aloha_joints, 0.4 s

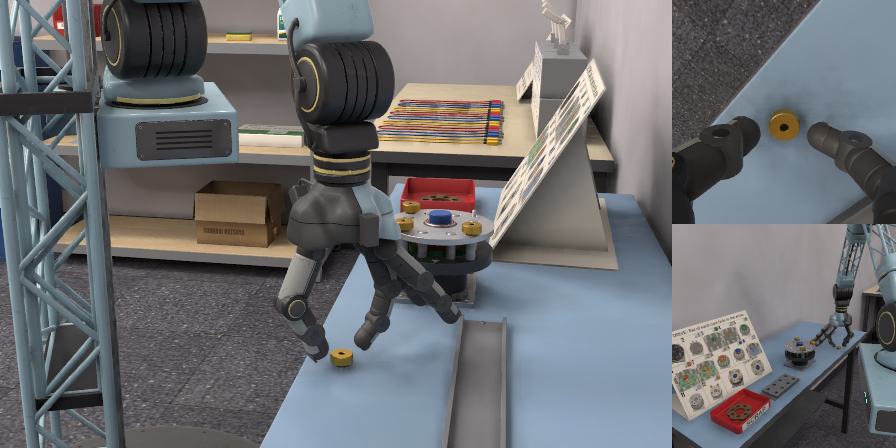R joints 72 36 -1 117 1 27 -89, 230 -550 36, 0 0 -100, 96 27 0, 34, tips 0 -30 176, 30 125 157, 0 28 178, -30 125 157. Torso joints 484. Camera 21 -1410 426, 22 93 -28, 97 -23 0
[1.259, 0.622, -0.015, 2.048, 0.022, 0.469, -1.562, 0.22, 0.000, -0.030, 0.176, 0.030, 0.125, 0.157, 0.000, 0.028, 0.178, -0.030, 0.125, 0.157, 0.484]

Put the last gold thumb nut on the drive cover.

[1.261, 0.647, -0.013, 2.046, 0.021, 0.444, -1.562, 0.23, 0.000, -0.030, 0.176, 0.030, 0.124, 0.157, 0.000, 0.028, 0.178, -0.030, 0.125, 0.156, 0.484]
